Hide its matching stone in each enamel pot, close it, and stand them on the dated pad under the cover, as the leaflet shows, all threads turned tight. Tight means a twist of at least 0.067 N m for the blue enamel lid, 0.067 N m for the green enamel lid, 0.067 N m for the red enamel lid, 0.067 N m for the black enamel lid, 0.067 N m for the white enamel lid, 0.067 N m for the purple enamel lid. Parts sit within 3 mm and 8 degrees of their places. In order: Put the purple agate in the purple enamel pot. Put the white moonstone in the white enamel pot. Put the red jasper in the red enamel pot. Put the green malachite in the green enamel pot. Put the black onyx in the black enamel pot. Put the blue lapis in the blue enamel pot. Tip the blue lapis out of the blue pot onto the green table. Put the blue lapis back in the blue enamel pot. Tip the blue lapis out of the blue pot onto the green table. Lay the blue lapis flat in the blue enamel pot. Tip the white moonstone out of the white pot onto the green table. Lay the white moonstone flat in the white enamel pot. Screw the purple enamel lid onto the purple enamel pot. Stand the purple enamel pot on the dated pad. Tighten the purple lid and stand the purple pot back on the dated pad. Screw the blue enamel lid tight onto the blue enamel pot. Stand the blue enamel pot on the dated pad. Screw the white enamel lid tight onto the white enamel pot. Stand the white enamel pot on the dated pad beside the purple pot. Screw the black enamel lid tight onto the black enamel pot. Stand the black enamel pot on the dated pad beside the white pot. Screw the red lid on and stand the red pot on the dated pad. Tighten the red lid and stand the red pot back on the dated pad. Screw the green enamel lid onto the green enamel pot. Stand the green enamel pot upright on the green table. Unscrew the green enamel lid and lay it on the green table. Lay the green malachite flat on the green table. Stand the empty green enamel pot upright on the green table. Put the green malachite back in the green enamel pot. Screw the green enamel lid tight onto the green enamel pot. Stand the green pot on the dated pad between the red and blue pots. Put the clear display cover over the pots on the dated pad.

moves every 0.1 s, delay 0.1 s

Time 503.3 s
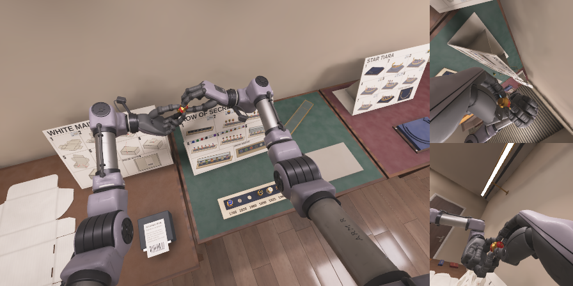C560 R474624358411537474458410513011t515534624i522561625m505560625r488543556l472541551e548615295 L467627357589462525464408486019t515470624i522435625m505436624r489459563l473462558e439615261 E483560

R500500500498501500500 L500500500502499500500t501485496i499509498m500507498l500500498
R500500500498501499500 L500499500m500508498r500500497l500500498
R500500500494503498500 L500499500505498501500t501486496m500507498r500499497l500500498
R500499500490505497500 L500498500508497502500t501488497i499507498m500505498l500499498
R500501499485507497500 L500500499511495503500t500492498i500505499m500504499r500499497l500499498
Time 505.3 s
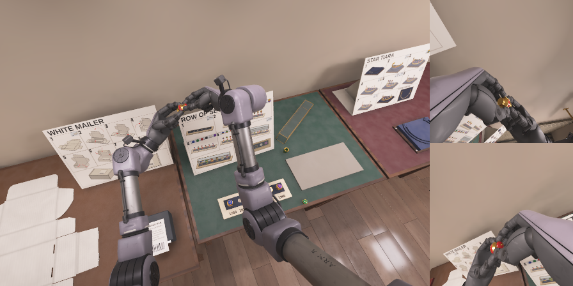C560 R474623358411542482500539592011t515534624i522561625m505560625r488543556l472541551e529633271 L467626356586458528523484404019t515470624i522436625m505436625r488457556l472460551e451638239 E483560

R498499501472513491500 L501501500521490506500
R498499501473512492500 L500501500520490506500t500493498
R498500500477510493500 L500500500518492505500t500494499
R499500500479508494500 L501500500515493504500m500503499
R499499500483507495500 L500500500513494504500t500495499i500505499
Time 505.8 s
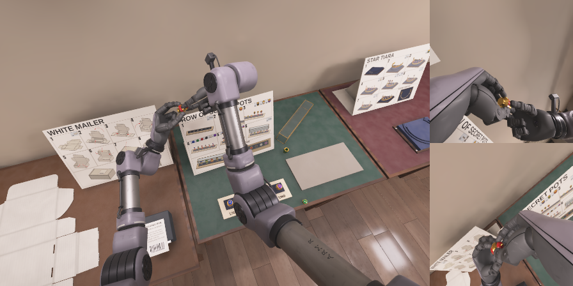C560 R474623359413545481525574562011t515534624i522560625m505560625r488543556l472541551e522623279 L467627357586457528539519410020t515471624i522436625m505436625r488457556l472460551e447635243 E483560

R499499500486506496500 L500500500510495503500i500504499r500500501
R499500500492503497500 L500500499506497502500t500495499i500503499m500502499r500501501l500501501
Lt499496499r500501502
Lt499497499r500501502l500501502
Lt500496499
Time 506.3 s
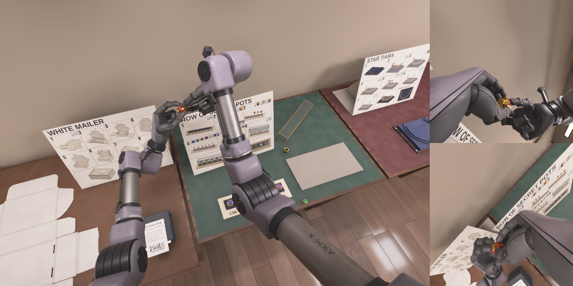C560 R474623359414546480533582548011t515534624i522560625m505560625r488543556l472541551e521617283 L467627356586457528544531416020t515471624i522435625m505436625r488458558l472461552e444632247 E483560

Lt500496499
L501500500500501500500t500499500i500501500m500501500l500500499
R499500500501499501500 L501500500499501500500t500501500i500499500m500499500r500500499
R499500500502499501500 L500500500498501500500
R500500500503499501500 L501500500498501499500t500501500i500499500m500499500
R500500500507497502500 L501500500495503498500t500501500i500499500m500499500
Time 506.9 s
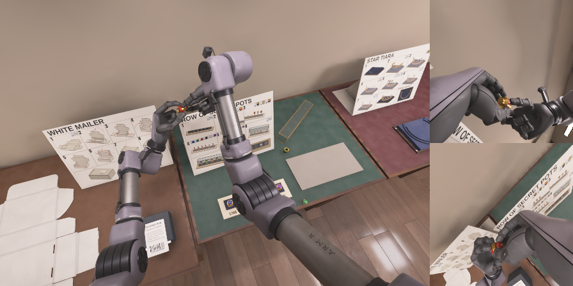C560 R473623359413546480531581549011t515534624i522560625m505560624r488543556l472541551e521617283 L467627356586457528543530415023t515472624i522434625m505434625r488458558l473461552e444632247 E483560

R500499500513494503500 L500500500490505497500t500503500i500497500m500497500
R500500499519491505500 L500500500485507496500t500505500i501495500m500494500r500501502l500500502
R500500499523489507500 L500500499482508495500i501495500m500495500r500501505l500501504
R501501499528487508500 L500499500479510494500t500503500i500498500m500498500r500501506l500501505
R501500499532485509500 L499499501476511494500r500501505l500501504
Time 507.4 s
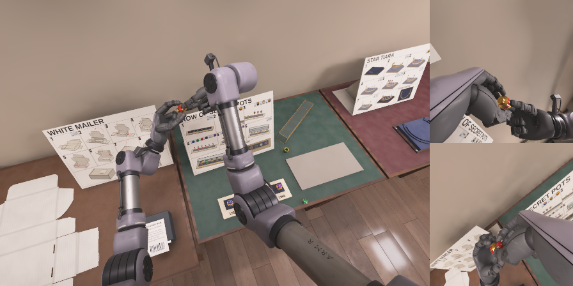C560 R473623359413544481516564575011t515534624i522560625m505560624r488543556l472541551e524626276 L468627356586457528533506406034t515477624i523428625m505428625r489459561l473462555e449638240 E483560

R500501499535483510500 L499499501473512493500r500500503l500500503
R501501500537482511500 L499499501471513492500r500500502l500500502
R501501500540481511500 L499499501470514491500
R501501500541481512500 L499499501469515491500
R501501500540481512500t501518494i500492497m500491496 L500499501469515492500
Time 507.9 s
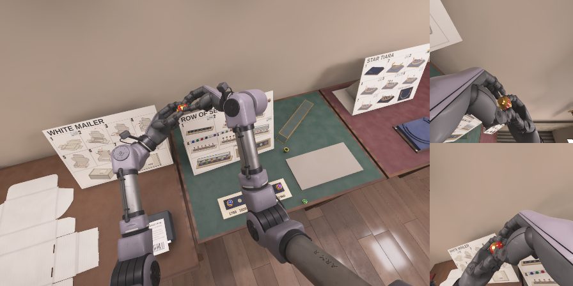C560 R473623358411542481484512598011t515534624i522560625m505560624r488543556l472541551e533636270 L467626356587459528511462408034t515477624i523428625m505428625r489460566l473462559e451638240 E483560

R502502500540480512500 L500499501469515492500
R502502500540480512500 L500499501470514492500
R501501501538481512500 L499500501471514492500
R501500502536482511500 L499499501472514493500
R501499502534484510500 L499499501474513493500
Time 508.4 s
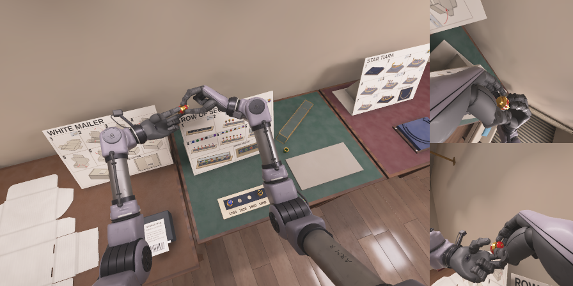C560 R473624358410539478458442570011t514534624i522560624m505560625r488543556l472541551e548635276 L467626357588460527482421442034t515477624i523428625m505429625r489460566l473462559e446630249 E483560

R501499502531485509500 L500499501477512494500
R501500501527486508500 L500500500480510495500
R501499501522488506500 L499500500484508496500
R501498500516491505500 L500500501488506497500
R501499499509494503500 L500500500493504498500
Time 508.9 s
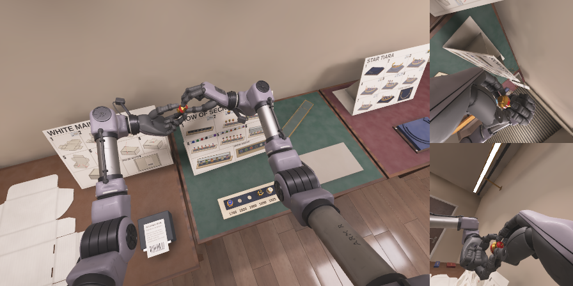C560 R474624359410537476458412521011t514534624i522560624m505560625r488543556l472541551e549620292 L467626357588461526465408481034t515477624i523428625m505429625r489460566l473462559e440618259 E483560

hold
hold
R500500499500500499500
hold
hold
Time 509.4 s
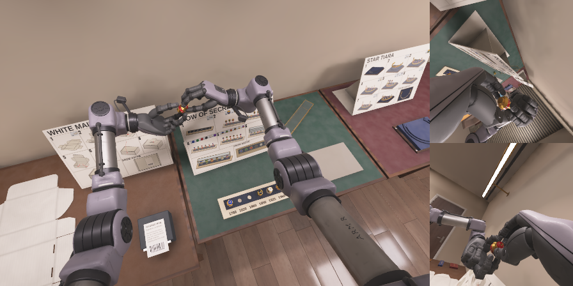C560 R474624358411537474459409511011t514534624i522560624m505560625r488543556l472541551e548614296 L467626357589461525463408488034t515477624i523428625m505429625r489460566l473462559e439614261 E483560

hold
L500501500t500499500i500502500m500502500
R499500500500501500500 L500502500t500496500i499505500m500505500
R499500500499502500500 L500502500501499501500i499505500m500505500
R499500499 L500501500502499501500t500496500i500505500m500505500
R500500499498501500500 L500501500502499501500t500496500
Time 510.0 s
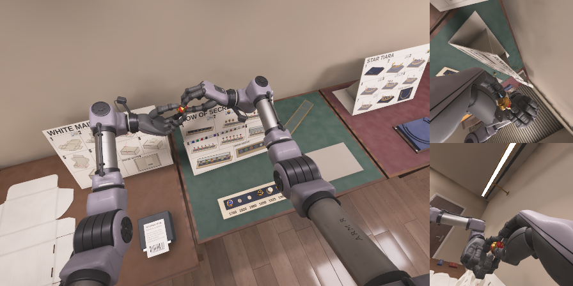C560 R474624358411537475459410512011t514534624i522560624m505560625r488543556l472541551e548616294 L467627357589461525464408487027t515474624i522433626m505433625r489460566l473462559e439615261 E483560

R500499500498501500500t503519494 L500500501502499500500t501498499i500502499m500502499
Lt501490497i500505498m500504498r500500498l500500498
R500500500499501500500 L500500500501499500500t502483495i499509497m500507497r500500497
R500500500498501499500 L500500500502499501500t502479493i499510497m500509496r500500497l500500497
R500500500497501499500t502517494 L500500499502499501500t502478493i499511497m500510496r500500497
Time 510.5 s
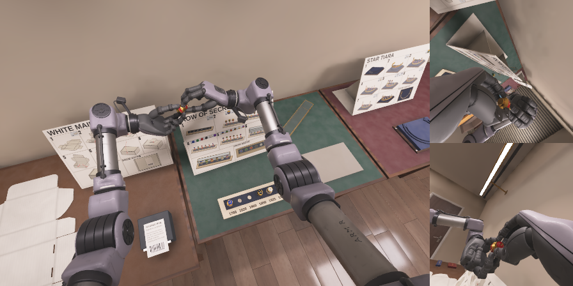C560 R474624358410537476459410515011t515534624i522561624m505560625r488543556l472541551e548618293 L467627357589461525464408484020t515471623i522436624m505437624r489460564l473462558e439616260 E483560

R500499500495503499500 L500499499504498501500r500500497l500500498
R500499500491505498500t502516494i500493498m500492496 L499499500507497502500t502480494m500509497r500500497l500500498
R500500500486507496500 L500500499511495503500t501483494i499509497m500507497r500499497l500500498
R500500500482509495500 L500500500514493504500t501486496i499508498m500506498r500499497l500499498
R500500500478510494500i500492498m500490496 L500500499516492504500t500490497i500506498m500505498l500499498
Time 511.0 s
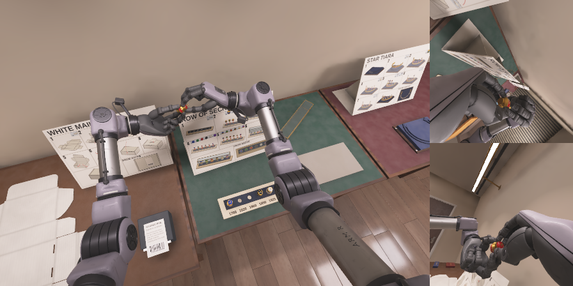C560 R474624358410537477457415529011t514534624i522561625m505560625r488543556l472541551e550624288 L467626357589462526469409473019t515470624i522436625m505437624r489459559l473462554e441621257 E483560

R500500499476512494500t503518494i499491497 L500500499518491505500t500492498i500505499m500504499r500499498l500499498
R499500499473513493500 L500500500521490505500t500493498m500503499l500499498
R499500499472514493500 L500500499522490505500t500494499r500499499
R499499500469515492500t503517494 L500500500523489506500r500499499l500499499
R499499500468516491500 L501500500524488506500i500505499
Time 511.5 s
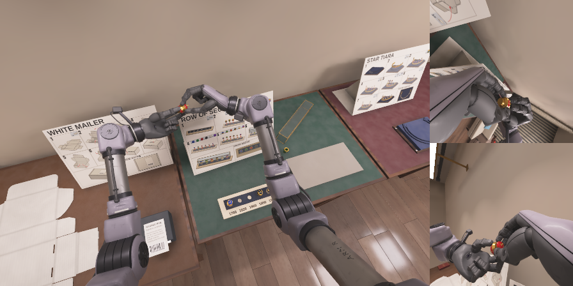C560 R473624358410539479458442570011t515534624i522561625m505560625r488543556l472541551e548635276 L467626357588461527483421441020t515471624i522436625m505436625r488458556l472460551e446630249 E483560

R500499500467516491500t502516495i500492498m500491496 L501500500525488506500i500504499m500503499
R499499500466517491500 L500500499525487507500t500494498m500502499
R498499501466517490500 L500501499525487507500
R498499501466516490500t502515495i500493497m500492496 L501501499526488507500t500495499i500503499r500500501
R499499501466516490500t503514496i500494498 L501501500525488506500t500494499i500504499m500503499
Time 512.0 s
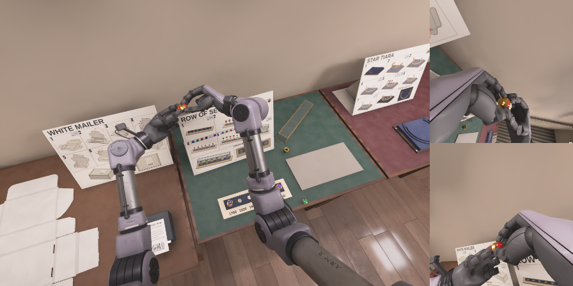C560 R473623358411541481479498598011t514534624i522560625m505560625r488543556l472541551e536637269 L467626356587460528507454412020t515471624i522436625m505436625r488457556l472460551e451637241 E483560

R499499501466516490500t503513496i500495498m500493497 L500501500525488506500t500492498i500506498m500504498
R498500501468515491500 L501501500523489506500
R498500501469514491500t502514496 L500501500523489506500m500504499r500500499
R499499501472512492500 L500501500521490506500
R499500501474511492500 L501501500519491505500t500490497i500507498m500505498
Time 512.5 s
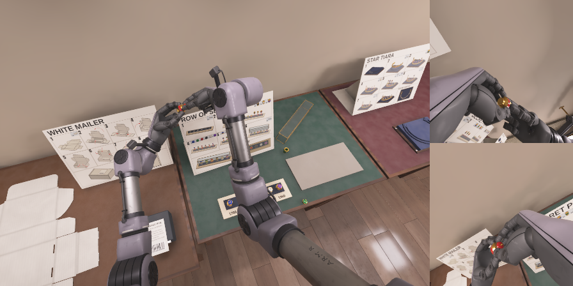C560 R473623359412544482509553584012t515533624i522560625m505560625r488543556l472541551e525628274 L467626357586458528530497405020t515471624i522436625m505436625r488457556l472460551e450638240 E483560

R499500500476510493500 L501501500517492505500m500505498
R498499500479509494500 L500500500515493504500
R498499500483507495500 L500500499513494504500
R499499500487505496500 L500500499510496503500
R500500500492503498500 L500501500506498502500
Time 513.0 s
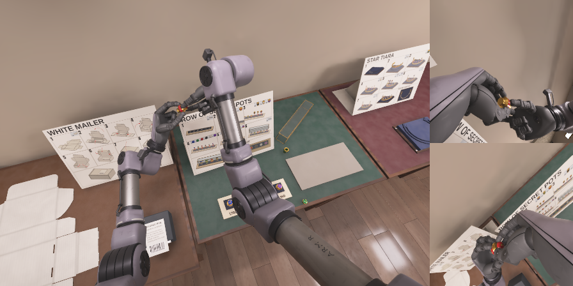C560 R473623359414546480530579554012t514534624i522561625m505561625r488543556l472541551e521618282 L467627357585456529542526413019t515470624i522436625m505436625r488457555l472460551e445633245 E483560

L500500500t500490497
Rt504512496
hold
Lt500492498i500506499m500504499
R499499501501499500500 L501500500499500500500t500497500i500502500m500501500
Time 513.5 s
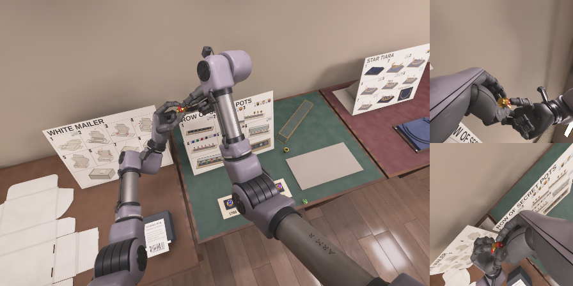C560 R473623359414546479533582548012t515534624i522561625m505561625r488543556l472541551e521617283 L467627356586456528544531416019t515470623i522436625m505436625r488457555l472460551e444631248 E483560

Rt502514496i500493498m500491496 L501500500499501499500t500501500i500500499m500500499
R500500500502499500500 L501501499498501499500i500500499m500499500
R500500500503499501500t502515495 L500501500498502500500t500501500i500499500
R500500499507497502500 L501501499494503499500t500501500m500499500
R499500499512494504500 L500500500490505497500t500503500i500498500m500498500
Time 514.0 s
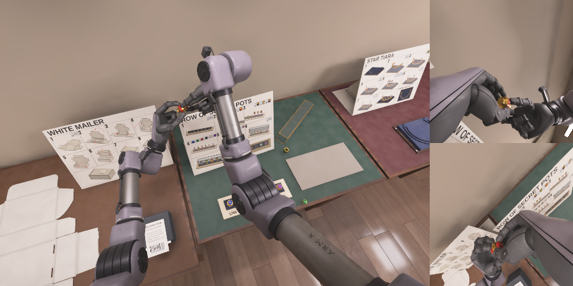C560 R473623359414547479532580551012t515534624i522561625m505561625r488543556l472541551e521617283 L467627356586457528542529414023t515472624i522433625m505434625r488457555l472460551e444632247 E483560

R500500499519491505500t502513496 L501500499486507496500t500504500i500497500m500496500
R500500499524489507500 L500500500483508495500m500497500
R500500499528486508500 L499498500479510494500
R501501499532484509500 L499498500476511493500
R501501500535483510500 L499499501473512493500t500501500m500499500r500502504l500501503
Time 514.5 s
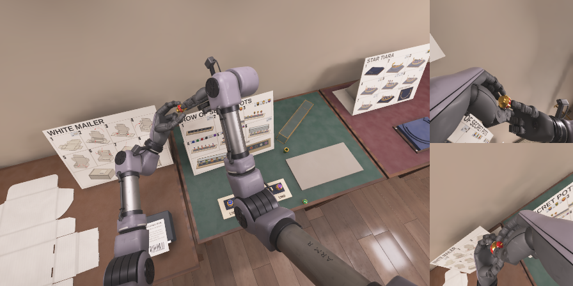C560 R473623359413545480513560579011t516534624i522561625m505560625r488543556l472541551e523626276 L468627356586457527531502405030t514475624i523430625m505430625r488457555l472460551e449637241 E483560

R501501500537483511500 L500499501471513492500t500502500i500499500r500501505l500501504
R501501499539482511500t501512496i500493498m500493497 L499499501470514492500m500499500r500501506l500501504
R501501499541481512500 L499499501469515492500m500499500r500501506l500501504
R501501500541480512500 L499499501468515492500r500501505l500501504
R501501501541480512500 L500499501468515491500t501501501r500501503
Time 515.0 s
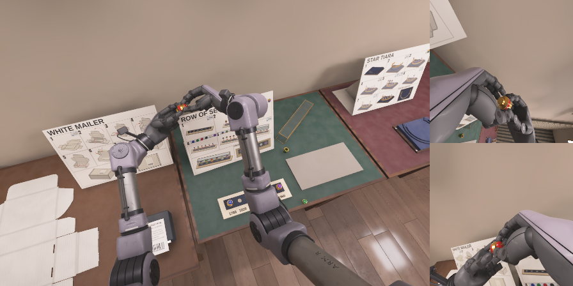C560 R473623358411542481478497597012t516534624i522561625m505560625r488543556l472541551e535637269 L467627356587460528506452412033t514477624i523429625m505429625r489459562l473461556e451637241 E483560

R502501501540480512500 L500500502470514492500l500501502
R501502500539481512500 L499500501471514492500r500500501
R502501501536482511500 L499499501472514493500
R501500501533484510500 L500499501474513493500
R501499502530485509500 L500499501477512494500
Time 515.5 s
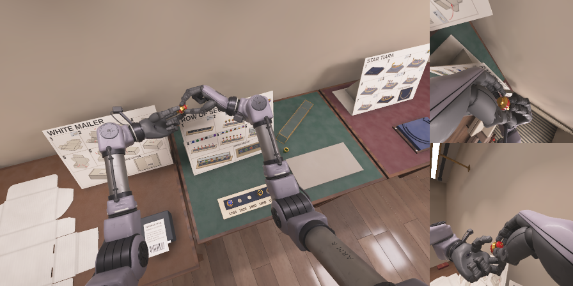C560 R473624358410539479457432559012t515534624i522561625m505560625r488543556l472541551e549634278 L467627357588461527478416451034t515478625i523429625m505429625r489460566l473463559e444628251 E483560

R501499501527486508500 L500500501480510495500
R501499501522488506500 L499500500484508496500
R501499500517491505500 L500499500488506497500
R501499500509495503500 L500500500493504498500
hold
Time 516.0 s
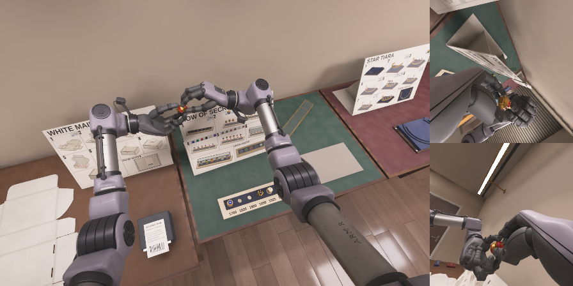C560 R473624359410537476459410515012t515534624i522561625m505560625r488543556l472541551e548618293 L467626357589461525464408485034t515478625i523429625m505429625r489460566l473463559e439616260 E483560

hold
R500500499500499499500t500513496
hold
hold
hold
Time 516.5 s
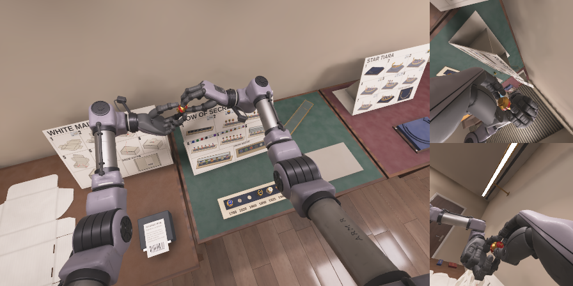C560 R474624358410537476459409511011t515534624i522561625m505560625r488543556l472541551e548615295 L467626357589461525463408488034t515478625i523429625m505429625r489460566l473463559e438614261 E483560

R501500500 L499500499t500501500i500498500m500498500
R502499501 L497501499t500505500i501495500m500495500
R504498501 L494503499t500506500i501493500m500493500
R505497501 L491504498t500505500
R507497502 L487506496
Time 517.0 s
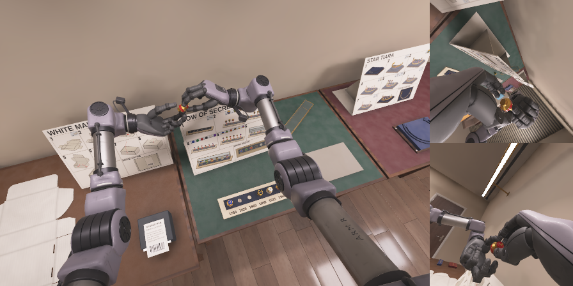C560 R475623359411537475459409511011t514534624i522561625m505560625r488543556l472541551e548615295 L466627357589461525463408488045t515483625i523423625m505423625r489460566l473463559e438614261 E483560

R510498502 L483510495500499501500
R511509499500500497500 L481517493503497503500
R510523494500501493500 L480523492506495505500
R510534489500501490500 L478530487508494507500
R511538487500502489500 L477532485508493508500
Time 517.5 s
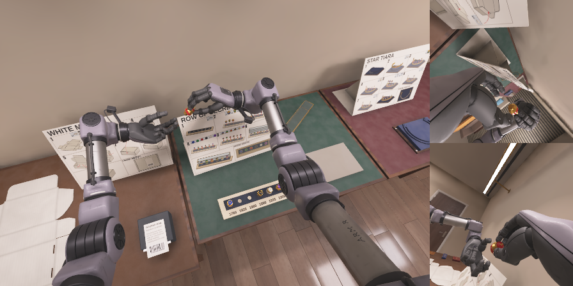C560 R480629358413543476454412511011t514534624i522561625m505560625r488543556l472541551e551618293 L457635353589464527468407482048t515484625i523422625m505421625r489460566l473463559e434618257 E483560

R514541486500502488500 L475535481509492510500
R516543484500502487500 L474536477510491512500
R519544482501502486500 L473537471511492514500
R520545480501502486500 L474534468511493515500
R523546478501502485500 L475533462512493517500
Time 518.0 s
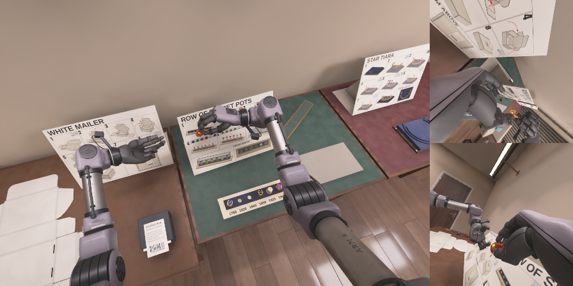C560 R489654349425563480434426512011t514534624i522561625m505560625r488543556l472541551e558632281 L442655340592480535495408461048t515484625i523422625m505421625r489460566l473463559e431637237 E483560

R525545476501502484500t502512496i500494498 L477531457513494518500
R527543474501502483500 L480527452513496520500
R528542473501503483500 L482522449513497521500
R529539472502503483500t501513496 L487515446513499522500
R531536470502503483500t501514496i500493498m500492497 L492509444514500522500
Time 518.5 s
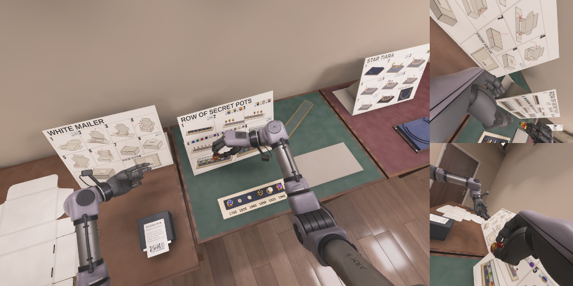C560 R502674337444581484417446515012t515534624i522561625m505560625r488543556l472541551e565642268 L433668318592503540527422444048t515484625i523422625m505421625r489460566l473463559e430648212 E483560

R533532468503503483500m500492496 L498502444514502523500
R533528467503503483500 L504497445513504521500
R533524468503503484500 L508490449513506520500
R532520468503503484500 L511486452513507519500
R530515469503503485500t502513496i500494498m500493497 L514483458512507516500
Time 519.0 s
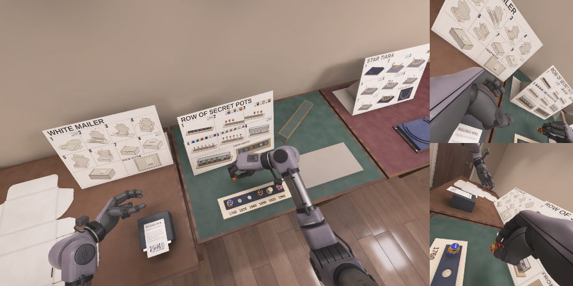C560 R520690321469595491406471518011t515534624i522560625m505560625r488543556l472541551e574649247 L433668290588530538548453426048t515484625i523422625m505421625r489460566l473463559e430650178 E483560

R530512470504503486500 L516481461511507514500
R528514471504503487500t502512496i500495498m500494497 L516481466509506511500
R523516475503502489500t501512496 L514483473508506509500
R513516486502501493500 L509490486505504505500
R504515496t501514496i500493498m500492497 L503496496
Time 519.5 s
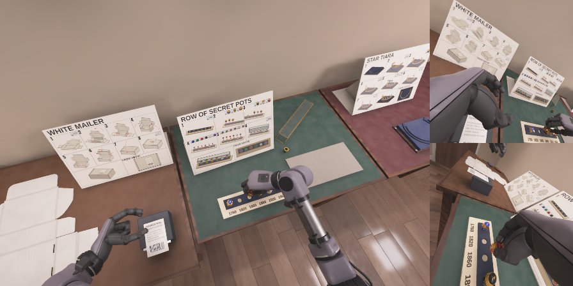C560 R535698307491600498403491521012t515534624i522561625m505560625r488543556l472541551e582651229 L441660273583543535548477415048t515484625i523422625m505421625r489460566l473463559e430643155 E483560

R500512501t501517494i500492497m500491496
R500508501
R500505500
hold
Rt502517494
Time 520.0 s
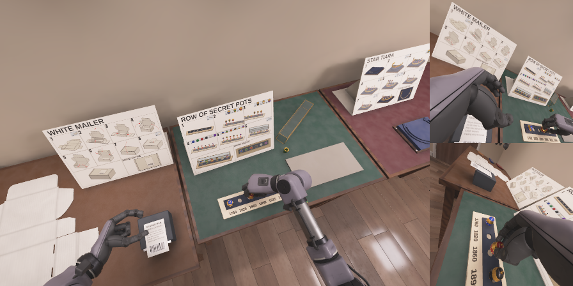C560 R536703307492600499403492521011t514534624i522561624m505560625r488543556l472541551e581651227 L441659272583543535547478415048t515484625i523422625m505421625r489460566l473463559e429642153 E483560

Ri500492497
hold
hold
hold
R500503499502500500500t503518493i500491497m500490495
R500506499503500500500
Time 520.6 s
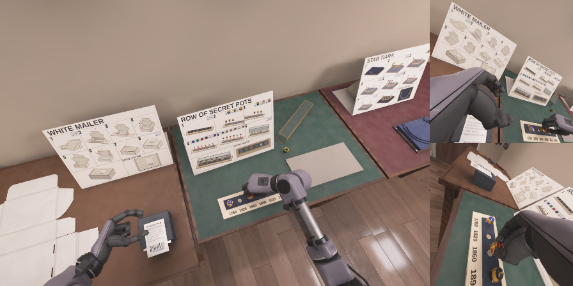C560 R535703307492600499403492521011t514534624i522561624m505560625r488543556l472541551e581651227 L441659272583543535547478415048t515484625i523422625m505421625r489460566l473463559e429642154 E483560

R500508499503500499500
R500507500t502519493
R500505500501500500500t502520493i499490497m500489495
R500504500t502521493
R500503500
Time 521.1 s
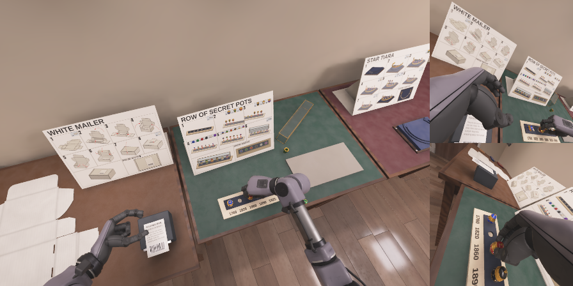C560 R535706307492600503403492521011t515534624i522561625m505560625r488543556l472541551e580651225 L441659272583543535547478415048t515484625i523422625m505421625r489460566l473463559e429642154 E483560

R500503500
R500503500t502518493i500491497m500490495
R500503500t502517494
R499502500t502515495i500492498m500491496
R500501500
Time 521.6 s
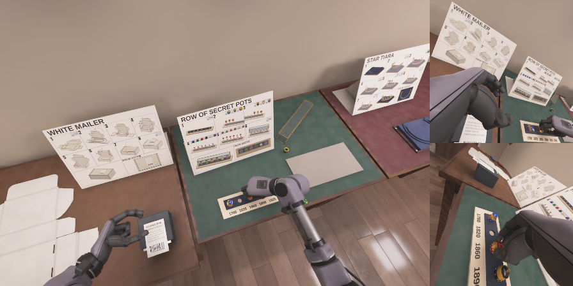C560 R535707307492600503402492521011t515534624i522561625m505560625r488543556l472541551e579652225 L441659272583543535547478415048t515484625i523422625m505421625r489460566l473463559e429642154 E483560

R500501500t502515495
Rt502514495i500493497m500492496
Rt501513496m500492497
Ri500494498m500493497
Rt502516495i500493498m500492496
Rt502517494i500492498m500491496
hold
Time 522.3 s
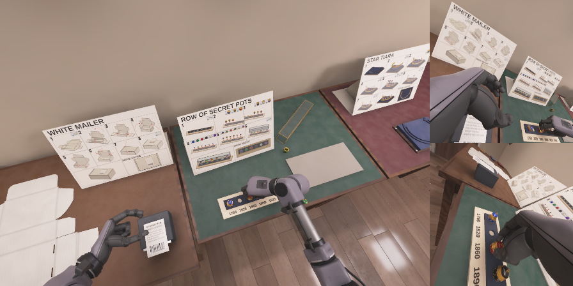C560 R535708307492600503403492521011t515534624i522561625m505560625r488543556l472541551e579652225 L441659272583543535547478415048t515484625i523422625m505421625r489460566l473463559e429642154 E483560

hold
Rt501508498i500496499m500495498
Rt500499500i500500499m500499500
Ri500501500m500501500
hold
R500501500t500500499i500501500m500501500
Rt500499500i500501500m500501500
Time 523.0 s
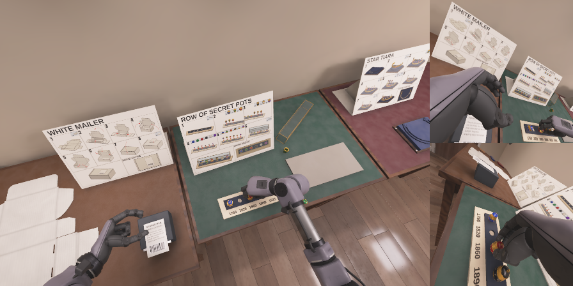C560 R535708307492600503402492521015t515532624i522563625m505562625r488543556l472541551e579652225 L441659272583543535547478415048t515484625i523422625m505421625r489460566l473463559e429642154 E483560

Rt500495500i500505500m500505500
Rt500493500i501506500m500507500r500498504l500498504
Rt500495500i500504500m500505500r500497506l500499504
Ri500501500r500497507l500499504
Rr500499505l500499504
Rr500500504l500499504
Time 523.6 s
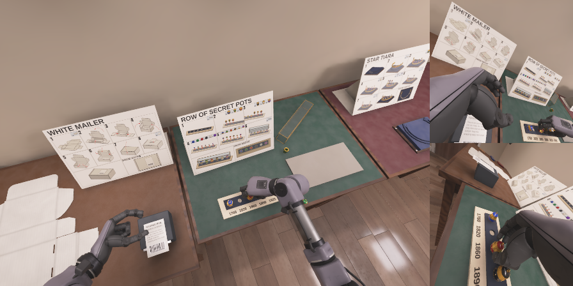C560 R535708307492600503403492521027t515526624i522568625m505568625r489540562l473539555e579652225 L441659272583543535547478415048t515484625i523422625m505421625r489460566l473463559e429642154 E483560

Rl500499503
hold
hold
R500492500
R500484501500500499500
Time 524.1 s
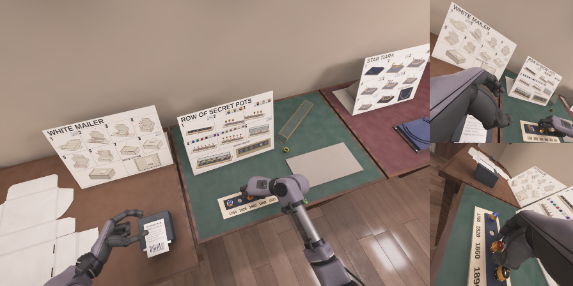C560 R535708307492600503403492521027t515525624i522568625m505568625r489540566l473538559e579652225 L441659272583543535547478415048t515484625i523422625m505421625r489460566l473463559e429642154 E483560

R499481502498500495500
R499485502497500492500
R498490501
R500497500
hold
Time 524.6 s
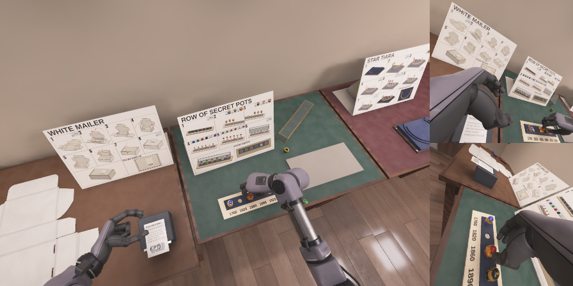C560 R535700307500600500402500521027t515526624i522568625m505568625r489540566l473538559e576652227 L441659272583543535547478415048t515484625i523422625m505421625r489460566l473463559e430642153 E483560

hold
hold
hold
hold
R499504500
R498509500
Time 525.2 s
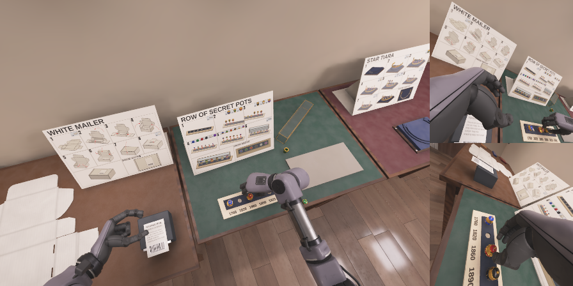C560 R535701307500600500402500521027t515526624i522568625m505568625r489540566l473538559e576652227 L441659272583543535547478415048t515484625i523422625m505421625r489460566l473463559e429642154 E483560

R498512500499500499500
R499512500
R499510501
R500508501
R500505500
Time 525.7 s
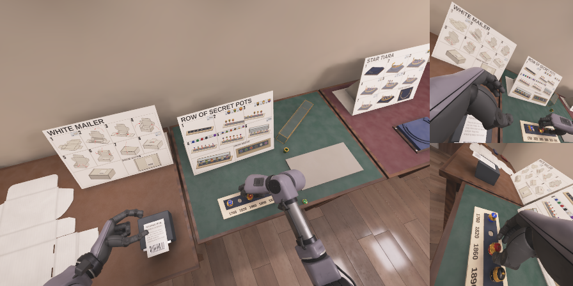C560 R535706308501600499402501521027t515526624i522568625m505568625r489540566l473538559e574653227 L441659272583543535547478415048t515484625i523422625m505421625r489460566l473463559e429642154 E483560

R500503500
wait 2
R500500500
hold
Rt500501500m500499500
Rt500504500i500496500m500495500
Ri499493500
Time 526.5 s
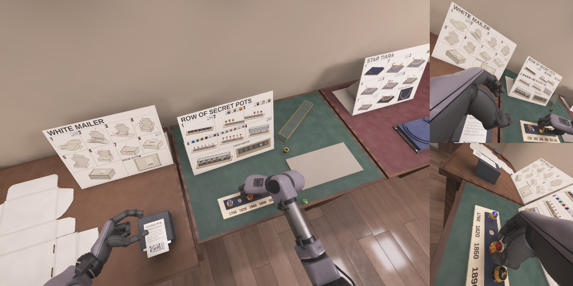C560 R535707308501600499402501521026t515526624i522568625m505568625r489540566l473538559e573653227 L441659272583543535547478415048t515484625i523422625m505421625r489460566l473463559e429642154 E483560

Rt500504500i500496500m500495500
Rt500504500i500496500m500495500
Ri500497500m500496500
Rt500499500i500499500m500499500
Rt501510497i500496498m500496498r500500499l500500499
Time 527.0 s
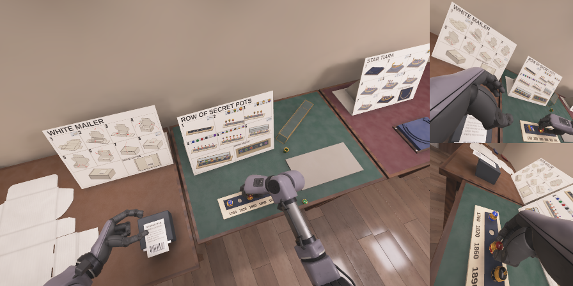C560 R535707308501600499402501521015t515531624i522561625m505560625r489540566l473538559e573653227 L441659272583543535547478415048t515484625i523422625m505421625r489460566l473463559e429642154 E483560

Rt502517494i499493497m500494496r500500497l500500497
Rt502513496i500495498m500496498
Rt502514496i499493498m500494498r500500497l500500498
Rt502517495i499490497m500492497r500500497l500500498
Rt502518494m500491496l500500498
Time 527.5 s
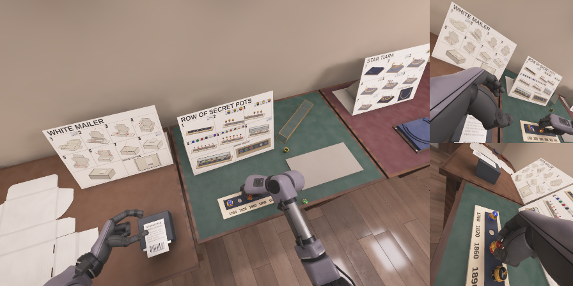C560 R535707308501600499402501521012t515534623i522562625m505559625r489540562l473538556e573653227 L441659272583543535547478415048t515484625i523422625m505421625r489460566l473463559e429642154 E483560

Rt502519493i499488496m500490495r500500497l500500498
Rt502518494m500490496l500501498
Rt502517494i499489497m500491496r500501497l500501498
R500499500i499490497l500501498
R500495500t502516495m500492497r500501498
